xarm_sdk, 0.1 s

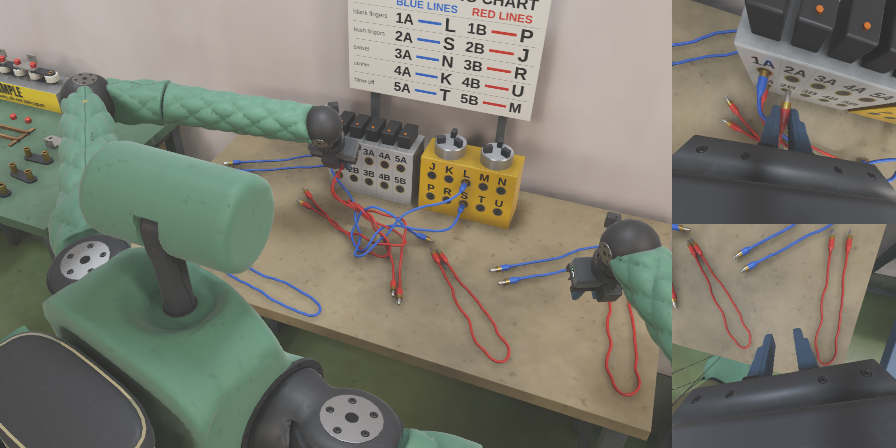R 676 -332 177, 32 27 -91, 65 -76 0, 27. L 786 318 133, 52 16 -84, 29 -96 0, 12. Base. Camera -256 -527 1076, 58 49 -65, 62 -78 -3
right.set_servo_cartesian([676.2, -332.1, 177.3, -179.9, -24.6, 40.1])
right.set_gripper_position(206)
left.set_servo_cartesian([786.2, 317.6, 132.9, -179.8, -33.1, 16.5])
left.set_gripper_position(95)
base.move(0.0, 0.0, 0.0)

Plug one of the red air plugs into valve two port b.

right.set_servo_cartesian([676.6, -332.1, 177.8, -179.9, -24.6, 40.1])
left.set_servo_cartesian([792.3, 317.4, 95.5, -179.8, -33.4, 14.7])
left.set_gripper_position(0)
